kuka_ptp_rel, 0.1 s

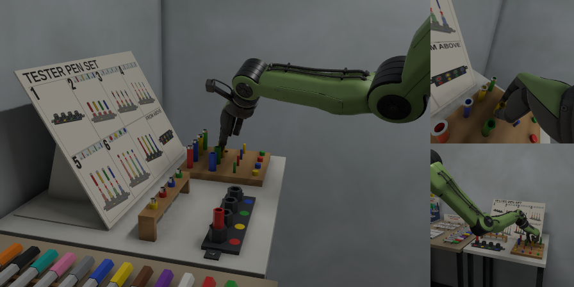R joints 20 33 70 -65 72, 559 -514 902, 22 3 -97, 31 -95 4, 4, tips 16 33 125, 15 61 126, 7 43 70, -10 41 62. Torso joints 812. Camera 269 366 1208, 31 -90 -31, -94 -34 3

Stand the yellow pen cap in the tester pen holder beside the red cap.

PTP_REL {A1 -0.05, A2 0.06, A3 0.08, A4 -0.04, A5 0.12}
GRIP(0.0)
